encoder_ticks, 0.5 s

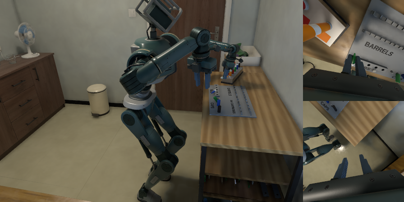R joints 119 75 -87 110 -66 107 -24, 369 -335 1112, 8 15 -99, 91 -42 1, 36. L joints 80 67 -84 92 -86 95 43, 427 383 882, -19 -6 -98, 31 -95 0, 12. Torso joints 352. Base. Camera 488 -1220 1486, -33 83 -45, 93 35 -5
3403,2899,1063,3298,1292,3270,1776,36,2955,2809,1093,3098,1070,3133,2540,12,352,0,0,2048

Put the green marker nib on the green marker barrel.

3403,2900,1064,3298,1292,3270,1776,36,3104,2821,1130,3108,1109,3274,2535,0,352,0,0,2048
